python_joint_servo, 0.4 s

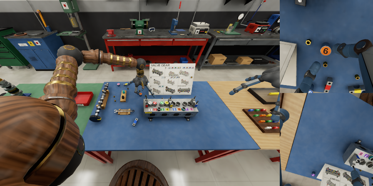R joints 69 102 -80 98 103 -98 -59, 652 -456 303, 0 0 -100, 0 100 0, 195, tips 0 -110 179, 146 0 157, 0 109 179, -146 0 157. L joints 45 98 -108 98 96 -71 38, 706 241 64, 0 0 -100, -97 24 0, 46, tips 0 32 179, 146 0 158, 0 -33 179, -146 0 157. Torso joints 267. Base. Head 20 46. Camera 113 27 692, 65 24 -72, 35 -94 0
right.servo_j([1.196, 1.772, -1.395, 1.710, 1.795, -1.711, -1.024])
right.gripper.move(0.195)
right.move_thumb(0.000, -0.110, 0.179)
right.move_index(0.146, 0.000, 0.157)
right.move_middle(0.000, 0.109, 0.179)
right.move_ring(-0.146, 0.000, 0.157)
left.servo_j([0.778, 1.718, -1.881, 1.718, 1.675, -1.239, 0.662])
left.gripper.move(0.046)
left.move_thumb(0.000, 0.032, 0.179)
left.move_index(0.146, 0.000, 0.158)
left.move_middle(0.000, -0.033, 0.179)
left.move_ring(-0.146, 0.000, 0.157)
torso.move(0.267)
base.move(0.000, 0.000, 0.000)
head.move(0.353, 0.799)

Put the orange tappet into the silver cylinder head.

right.servo_j([1.197, 1.771, -1.396, 1.712, 1.794, -1.710, -1.023])
left.servo_j([0.758, 1.680, -1.923, 1.701, 1.634, -1.212, 0.666])
left.move_ring(-0.145, 0.000, 0.158)
torso.move(0.268)
